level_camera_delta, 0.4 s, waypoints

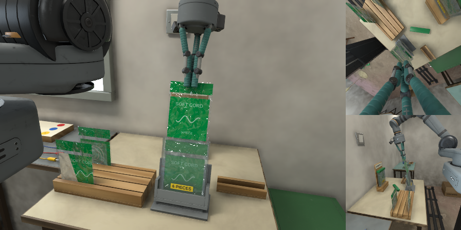R 50 108 584, -7 96 -25, 22 26 94, 7. Camera 1233, 1 32 95, 100 -2 0

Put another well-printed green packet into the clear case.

R497556486501500499493
